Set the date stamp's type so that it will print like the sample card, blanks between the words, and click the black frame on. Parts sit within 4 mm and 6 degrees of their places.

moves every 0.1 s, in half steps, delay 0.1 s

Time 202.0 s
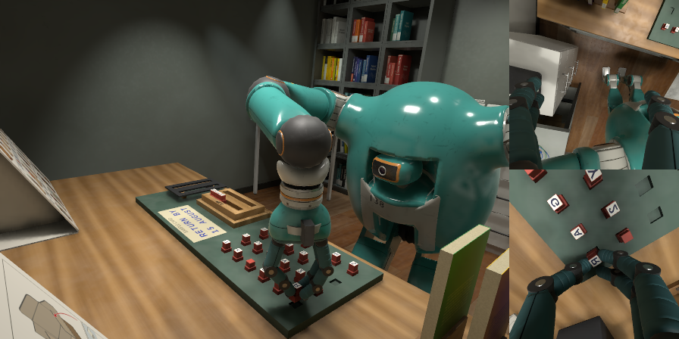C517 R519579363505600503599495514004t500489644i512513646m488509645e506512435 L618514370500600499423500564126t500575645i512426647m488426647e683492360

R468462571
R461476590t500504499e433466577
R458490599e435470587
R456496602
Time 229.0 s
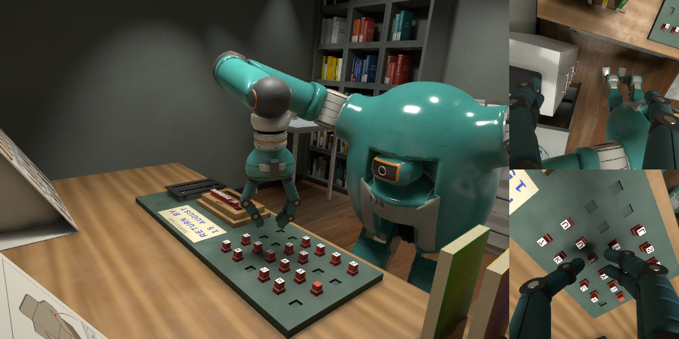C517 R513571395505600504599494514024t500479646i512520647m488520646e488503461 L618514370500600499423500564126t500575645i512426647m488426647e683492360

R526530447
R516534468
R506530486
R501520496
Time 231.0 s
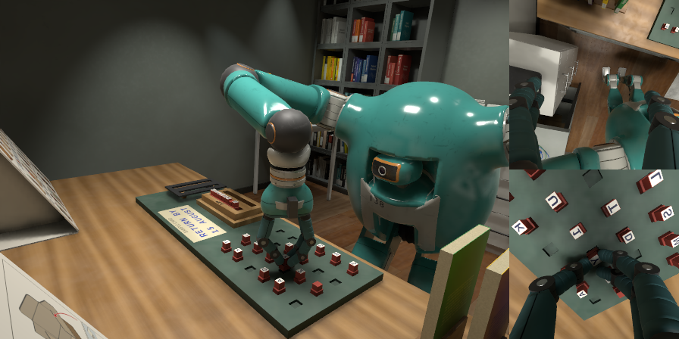C517 R517580386505600504599494514004t500489645i512513647m488509645e491508453 L618514370500600499423500564126t500575645i512426647m488426647e683492360

R480452545e480466547
R466462572
R457478589
R453492597
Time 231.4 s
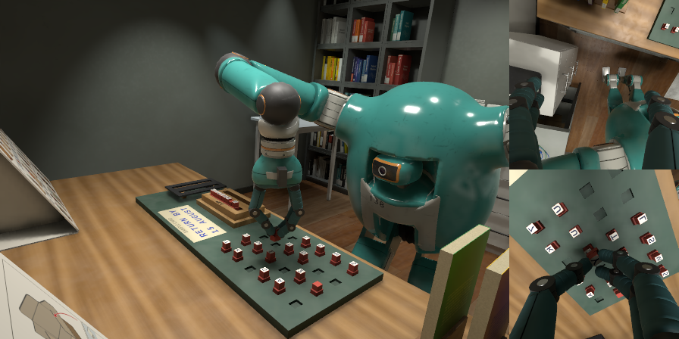C517 R511572400505600503599495514004t500490645i512513647m488508645e485502468 L618514370500600499423500564126t500575645i512426647m488426647e683492360

R451498599
R453500599
R456500594e484496598
R459500589
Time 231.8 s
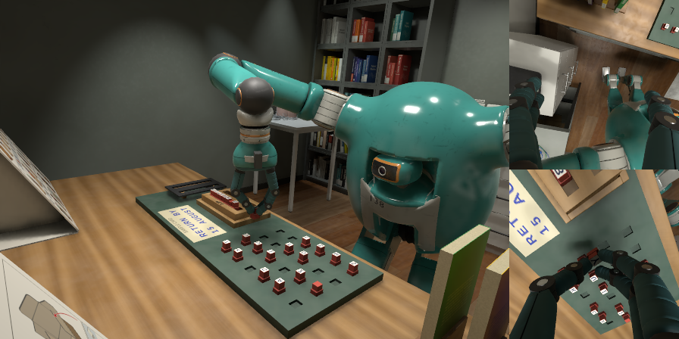C517 R501572422505600503599495514004t500490645i512513647m488508645e479502491 L618514370500600499423500564126t500575645i512426647m488426647e683491360

R465502573
R473508558502498499500
R482510538
R490510522
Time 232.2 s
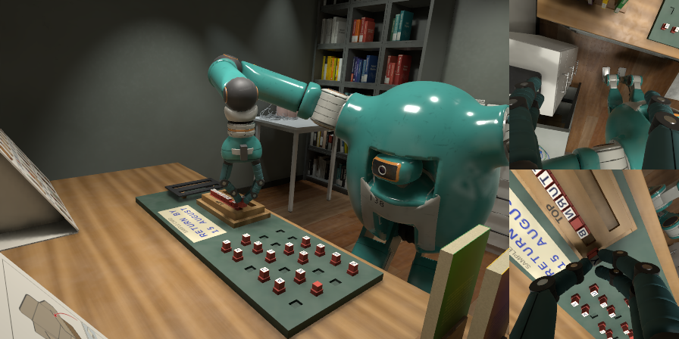C517 R495573435505600503599494515003t500490645i512513647m488508645e479503506 L618514370500600499423500564126t500575645i512426647m488426647e683491360

R494506508
hold
hold
hold
R497502505499504498500
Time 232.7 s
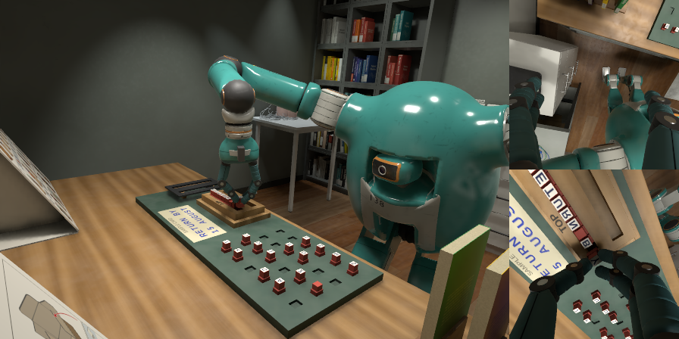C517 R494574436505600504599494515003t500490645i512513647m488508645e479503507 L618514370500600499423500564126t500575645i512426647m488426647e683491360

R494506508
R493508506499502498500
R497508503
R500510500
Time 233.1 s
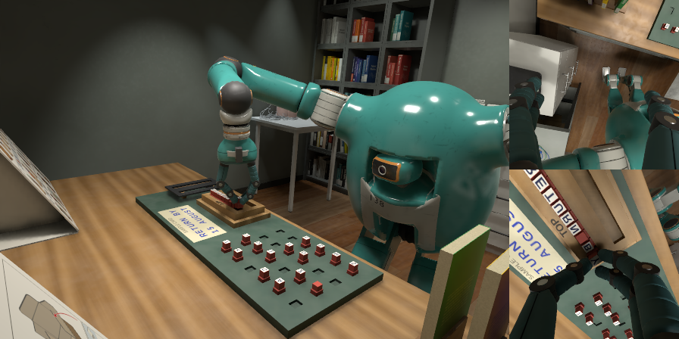C517 R493575437507600503599493513003t500490645i512513647m488508645e479504508 L618514370500600499423500564126t500575645i512426647m488426647e683491360

R500512500
R500510500
R502510499
R502510499
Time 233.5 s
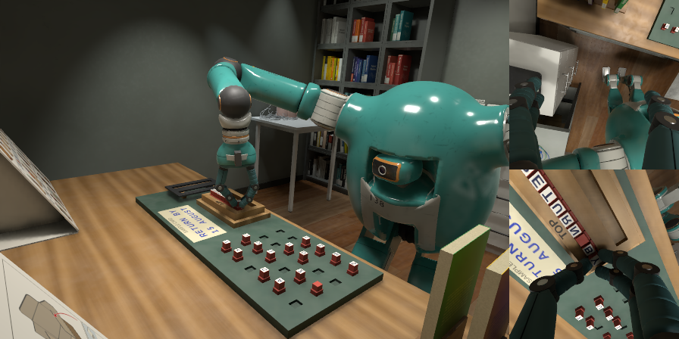C517 R493577437506600503599493513003t500490645i512513647m488508645e479505508 L618514370500600499423500564126t500575645i512426647m488426647e683491360

R500508500
hold
hold
hold
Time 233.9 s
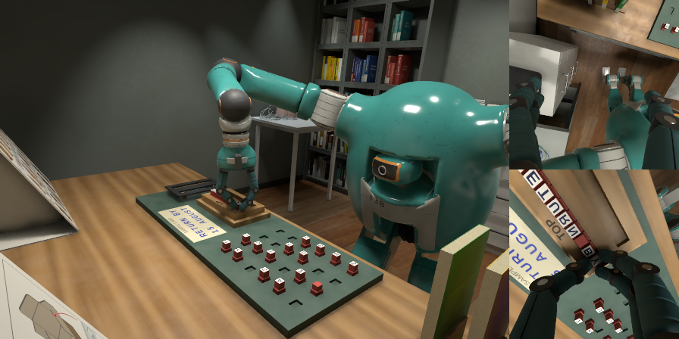C517 R493578437506600503599493513003t500490645i512513647m488508645e479505508 L618514370500600499423500564126t500575645i512426647m488426647e683491360

Rt500502499i500495498
Rt500501500i500499500
Rt500498500i500502500m500502500
Rt500497500i500503500m500503500
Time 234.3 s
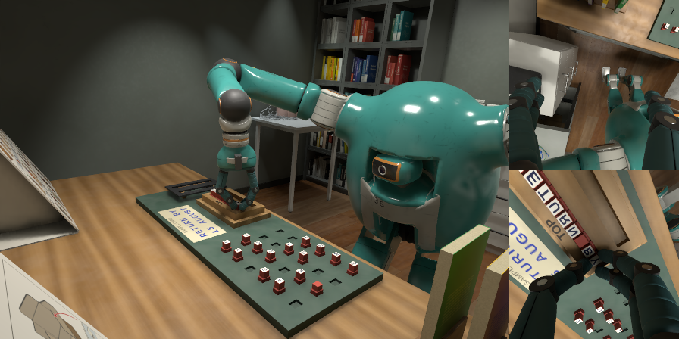C517 R493578437506600503599493513005t500489646i512513647m488508645e479505508 L618514370500600499423500564126t500575645i512426647m488426647e683491360

R500502500t500496500i500504500m500505500
Rt500491500i500507500m500509501
Rt500491500i500505499m500508501
Rt500491500m500506501
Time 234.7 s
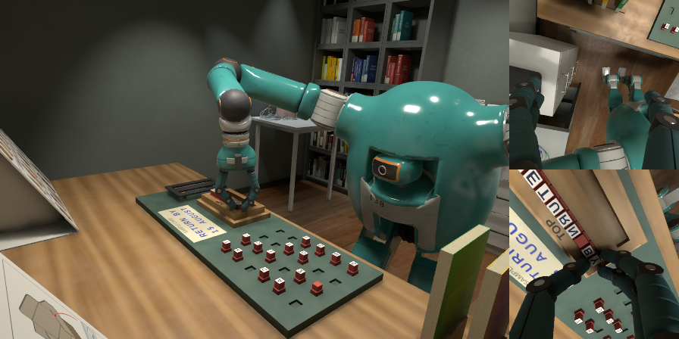C517 R493578437506600503599493513016t500484645i512519647m488515646e479505508 L618514370500600499423500564126t500575645i512426647m488426647e683491360

Rt500493501m500504501
hold
R500492500t500496501
R500474500
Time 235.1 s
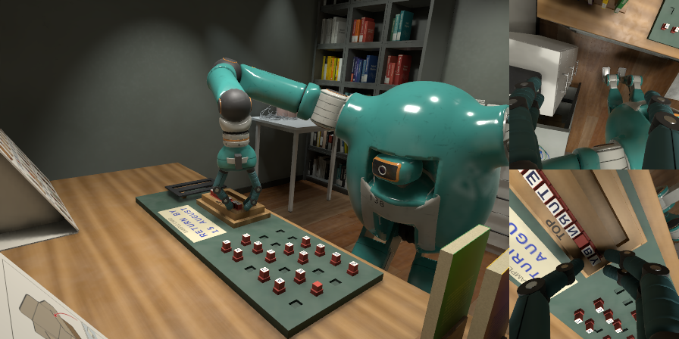C517 R493578437506600503599493513025t500477645i512520646m488519647e479505508 L618514370500600499423500564126t500575645i512426647m488426647e683491360

R504466491t500501500
R512468476t500503500
R518478455e501486452
R527486434t500502500e502486429
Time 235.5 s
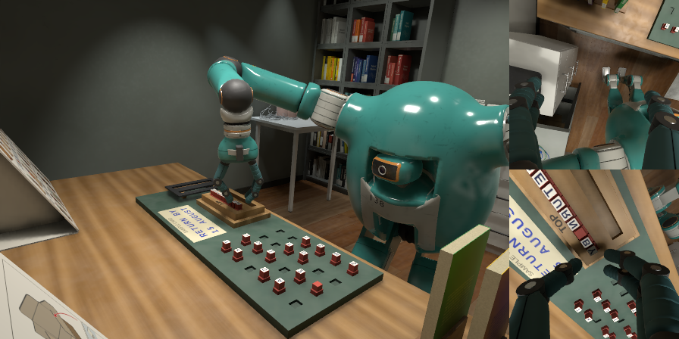C517 R495572434506600503599493513025t500477646i512520646m488520647e479503503 L618514370500600499423500564126t500575645i512426647m488426647e683491360

R534492422
R535498417501500502500
R536500415
R538500414
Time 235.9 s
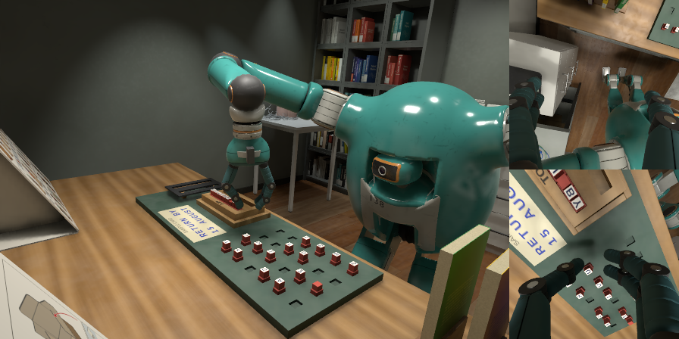C517 R502570416506600504599494513024t500479646i512520646m488520647e481502483 L618514370500600499423500564126t500575645i512426647m488426647e683492360

R537504417
R535512419
R530522431499498502500e528506430
R521532450
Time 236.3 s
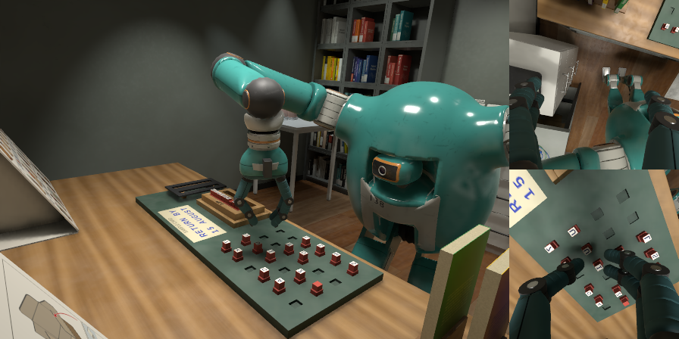C517 R509572398506600504599494513024t500479646i512520646m488520647e486503465 L618514370500600499423500564126t500575645i512426647m488426647e683492360

R513534471
R505530490
R499520498
hold
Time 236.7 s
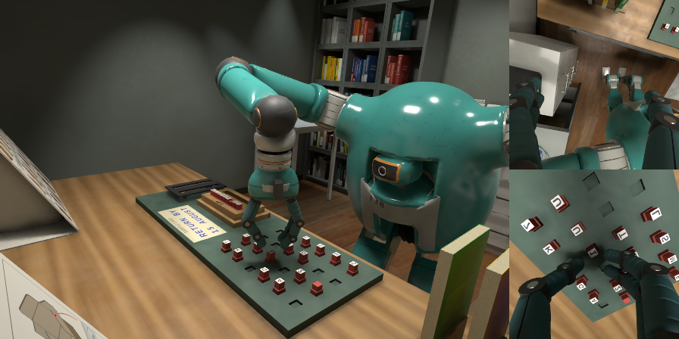C517 R512579393505600504599495514024t500479646i512520646m488520647e487506460 L618514370500600499423500564126t500575645i512426647m488426647e683492360

R500502500
hold
hold
R500514500t500505500i500496500m500495500
R500526500
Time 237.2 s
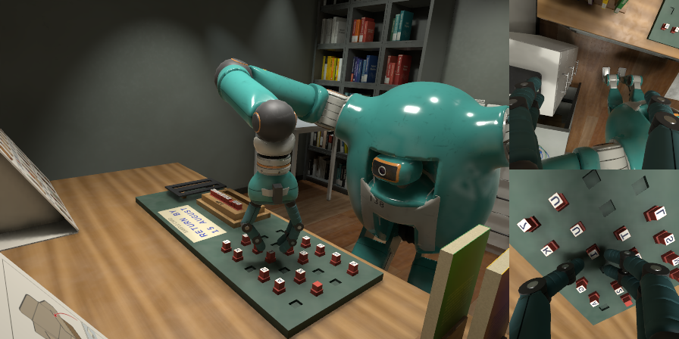C517 R511580392505600504599495514024t500479646i512520646m488520647e487507460 L618514370500600499423500564126t500575645i512426647m488426647e683492360

R500524500t500505500i500496500m500495500
R500514500t500505500i500496500m500495500
Rt500505500i500496500m500495500
R500502500t500505500i500496500m500495500
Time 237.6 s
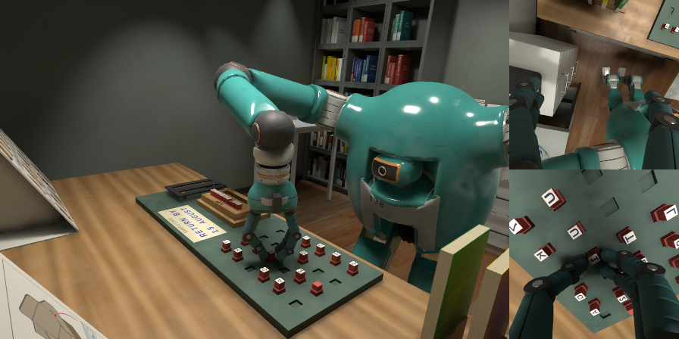C517 R511584393505600504599495514012t500485646i512516646m488514647e487509460 L618514370500600499423500564126t500575645i512426647m488426647e683492360

Ri500496500
R498500501t500501500i500498500m500499500
R498492501t500504498i500498499m500498499
R501480502t500507497i500496498m500496498
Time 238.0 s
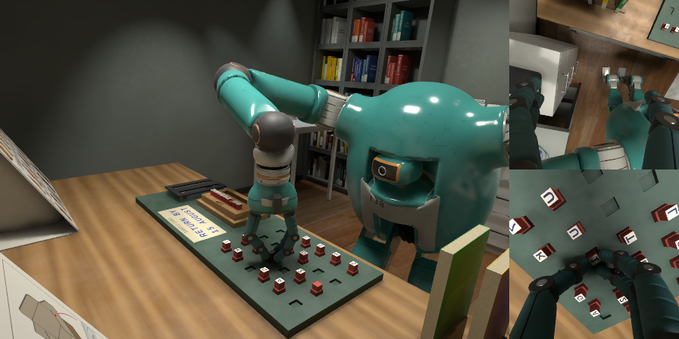C517 R511584393505600504599495514007t500488646i512513647m488510647e487509460 L618514370500600499423500564126t500575645i512426647m488426647e683492360

R499462504
R496448514i500494498m500496499
R486446539
R473454566i500493498
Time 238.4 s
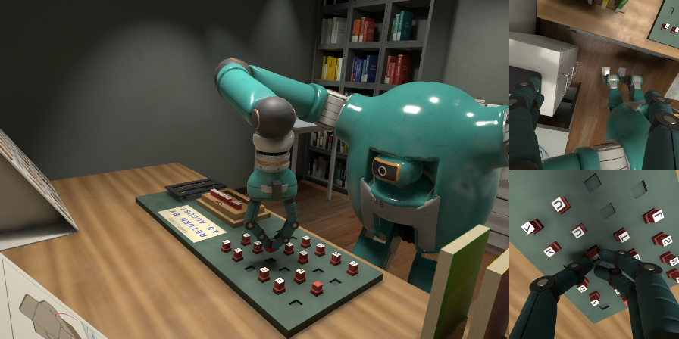C517 R511575395505600503599495514002t500490645i512514647m488506645e486504465 L618514370500600499423500564126t500575645i512426647m488426647e683492360

R465472587
R461488596e474486599
R460496601
R461500603
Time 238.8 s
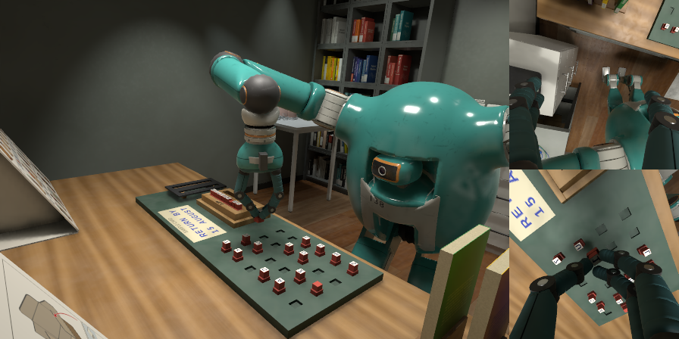C517 R503570414505600503599495514002t500490645i512514647m488505645e480501487 L618514370500600499423500564126t500575645i512426647m488426647e683492360

R461502603
R460500601
R460500599
R460500599
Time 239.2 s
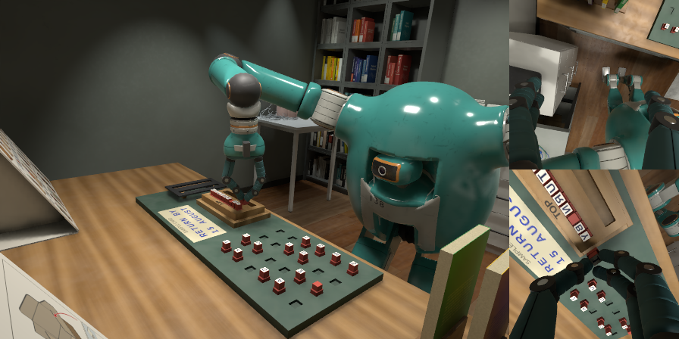C517 R495570437505600503599495514002t500490645i512514647m488505645e480503512 L618514370500600499423500564126t500575645i512426647m488426647e683492360

R463502596
R466502591
R471506575
R477512557
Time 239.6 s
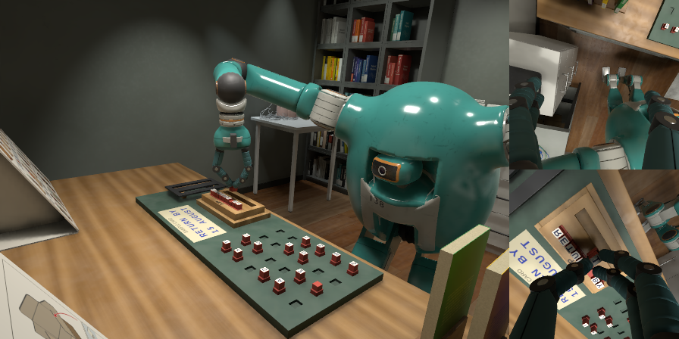C517 R487570458504600503599495514002t500490645i512514647m488505645e486505532 L618514370500600499423500564126t500575645i512426647m488426647e683492360

R485516535
R492516517i500492497
R498510507
hold
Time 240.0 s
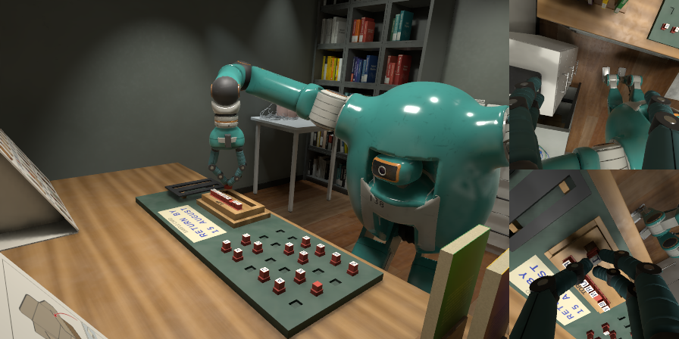C517 R484573465504600504599495514002t500490645i512514647m488505645e489506537 L618514370500600499423500563126t500575645i512426647m488426647e683492360

hold
hold
R496502499503504495500
R492506502504506491500
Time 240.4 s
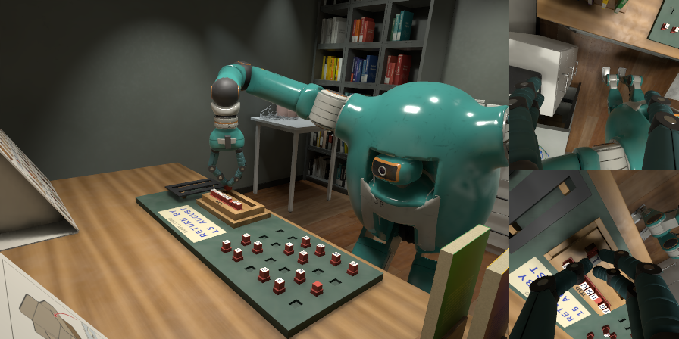C517 R484574465506600504599494513002t500490645i512514646m488505645e488506536 L618514370500600499423500564126t500575645i512426647m488426647e683492360

R494508502
R498508501
R500510500
R500510500
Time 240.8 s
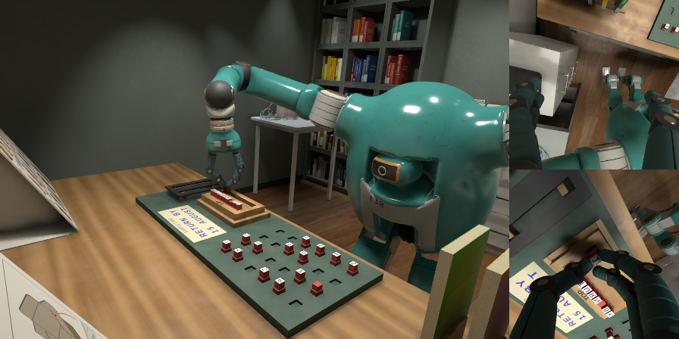C517 R483576465509600505599491512002t500490645i512514646m488505645e488506536 L618514370500600499423500564126t500575645i512426647m488426647e683492360

R498510501
R497510503
R499510502
R501508502
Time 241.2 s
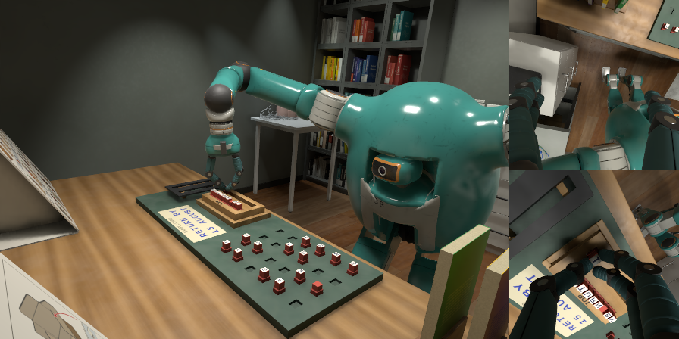C517 R483578466509600505599491512002t500490645i512514646m488505645e488507536 L618514370500600499423500564126t500575645i512426647m488426647e683492360

R500506500
hold
hold
Rt500503499i500494498
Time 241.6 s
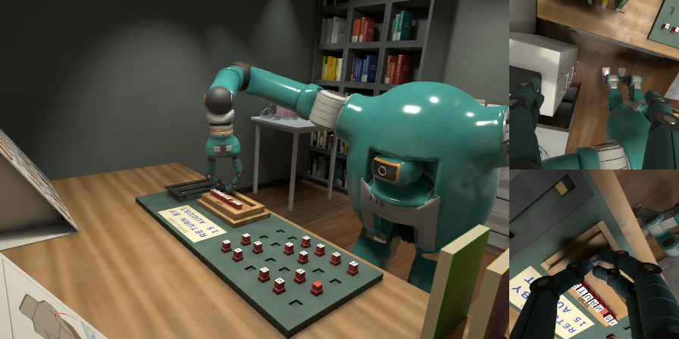C517 R483578466509600505599491512002t500490645i512514646m488505645e488507535 L618514370500600499423500564126t500575645i512426647m488426647e683492360

Rt500501500i500498499
Rt500499500i500501500m500501500
Rt500498500i500502500m500503500
Rt500496500i500503500m500504500
Rt500495500i500504500m500505500
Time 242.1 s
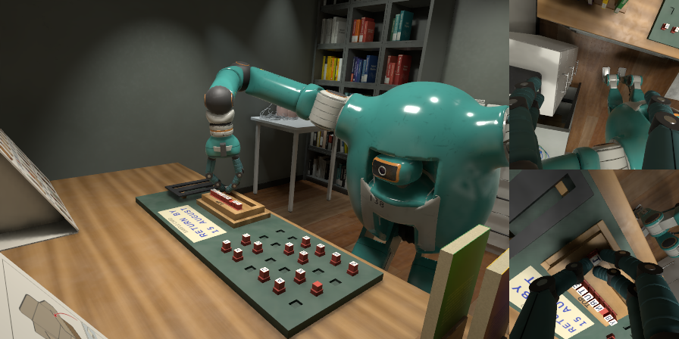C517 R483578466508600505599491512004t500489645i512516647m488506645e488507535 L618514370500600499423500564126t500575645i512426647m488426647e683492360

Rt500489500i500508500m500511501
Rt500488501i500504500m500511502
Rt500489501i500501500m500509501
Rt500492501
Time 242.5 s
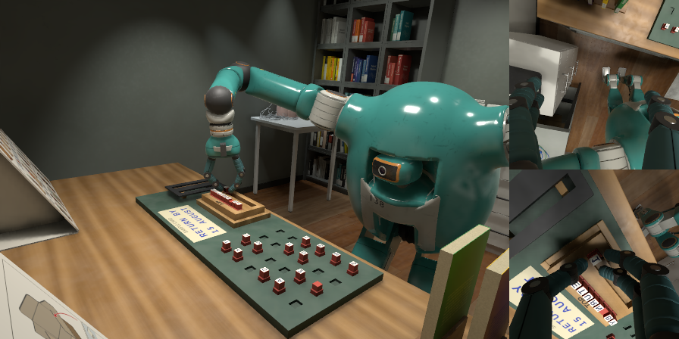C517 R483578466508600505599491512021t500480645i512522647m488516646e488507535 L618514370500600499423500564126t500575645i512426647m488426647e683492360

R500498500t500494501
R501484502
R504470501t500499501
R516466485t500503500
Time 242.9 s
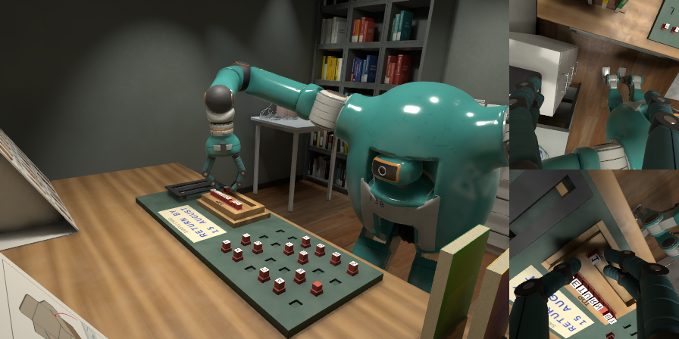C517 R483576466508600505599491511029t500474646i512520647m488519646e488506536 L618514370500600499423500564126t500575645i512426647m488426647e683492360

R530472466t500505500
R544482444
R557492430e473486429
R565496421501500502500e474480416
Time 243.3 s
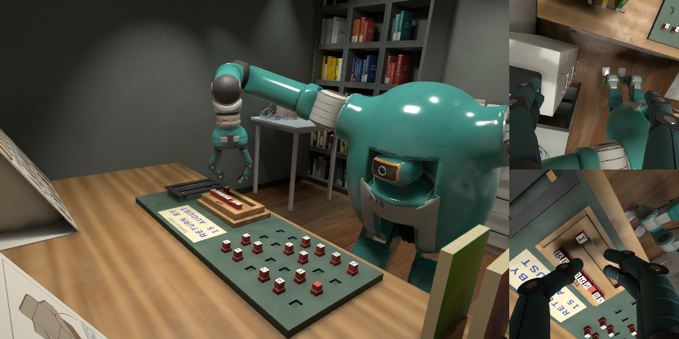C517 R491571457509600505599491512024t500478646i512520647m488519646e484504526 L618514370500600499423500564126t500575645i512426647m488426647e683492360

R568498418e477484405
R571500420498498501500e484486401
R570500418498498501500e491486396
R568500418e500484392
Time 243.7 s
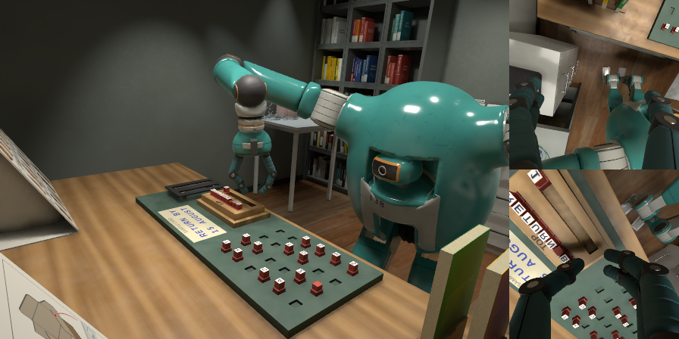C517 R506570438507600505599492512024t500479646i512520647m488519646e480501503 L618514370500600499423500564126t500575645i512426647m488426647e683491360

R568500418498500501500
R568498418
R568500418498500501500
R568500418
